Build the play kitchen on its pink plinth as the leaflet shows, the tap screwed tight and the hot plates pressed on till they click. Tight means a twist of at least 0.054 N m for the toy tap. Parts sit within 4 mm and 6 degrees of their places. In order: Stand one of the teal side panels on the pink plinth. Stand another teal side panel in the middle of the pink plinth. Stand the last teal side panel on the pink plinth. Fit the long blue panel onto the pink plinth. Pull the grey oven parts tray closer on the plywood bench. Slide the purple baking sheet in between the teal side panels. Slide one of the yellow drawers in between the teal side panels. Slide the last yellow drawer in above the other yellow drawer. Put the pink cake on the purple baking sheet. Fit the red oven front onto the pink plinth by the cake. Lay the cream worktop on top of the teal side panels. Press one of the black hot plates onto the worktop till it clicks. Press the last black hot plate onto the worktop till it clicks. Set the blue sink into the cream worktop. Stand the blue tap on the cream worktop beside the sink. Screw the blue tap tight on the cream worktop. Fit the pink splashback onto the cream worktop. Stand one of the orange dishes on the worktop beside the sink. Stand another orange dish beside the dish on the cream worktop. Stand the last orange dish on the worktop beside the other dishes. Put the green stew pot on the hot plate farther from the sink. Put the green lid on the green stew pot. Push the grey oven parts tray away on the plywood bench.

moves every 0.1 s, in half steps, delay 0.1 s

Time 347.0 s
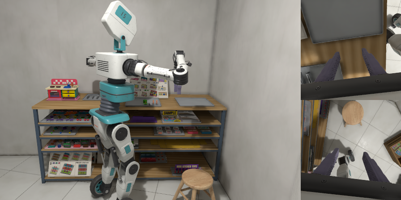C515 R552580622500600500518500402070e547540552 L440608751499600499507499400064e365542751

L605516475
L605516475
L607516474e612532506
L607516476501502499500e608514502
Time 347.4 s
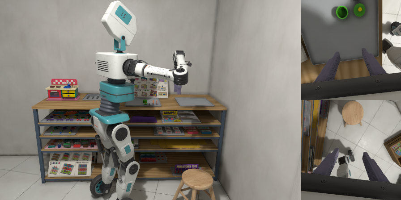C515 R552580622500600500518500402070e547540552 L463612746499600499507500400064e391560757

L607514476e605502496
L605516475e600500489
L605516475
L600516475
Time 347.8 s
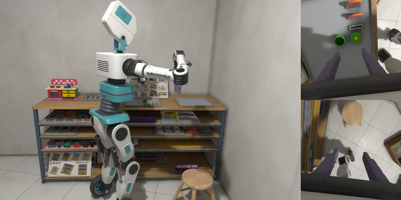C515 R552580622500600500518500402070e547540552 L487615741499600500506500400064e416562757

L593514477500502497500
L577512482
L552508488
L527504495
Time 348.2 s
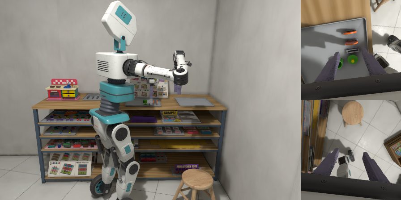C515 R552580622500600500518500402070e547540552 L507618737499600500506500400064e435562750

L510502498
hold
hold
hold
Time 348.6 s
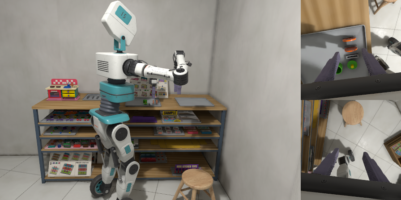C515 R552580622500600500518500402070e547540552 L511619736500600500506500400064e438562749

L500510500
L500522500
L500532500
L499538501
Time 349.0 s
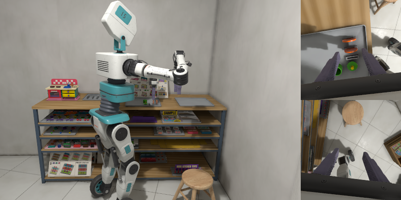C515 R552580622500600500518500402070e547540552 L511622736500600500506500400064e437563749

L501538501
L500536500
L500530500500500500500
L499522501
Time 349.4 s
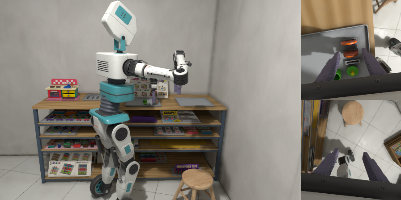C515 R552580622500600500518500402070e547540552 L511630736500600500506500400064e437566748

L500512500
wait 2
L500500500500500500460
L500500500500500500460
L500500500500500500460
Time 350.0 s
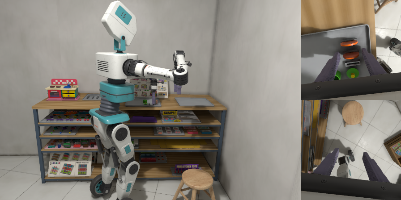C515 R552580622500600500518500402070e547540552 L511632736500600500506500400064e437567747

hold
L500498500500500500460
L500498500500500500490
L500500500500500500490
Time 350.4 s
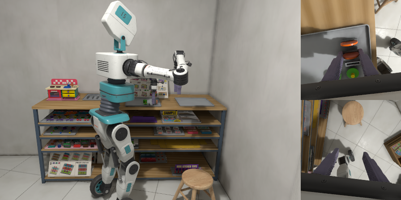C515 R552580622500600500518500402070e547540552 L511632736500600500506500400044e437567747

L500500500500500500490
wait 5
L500488500
L497470500
L485448505
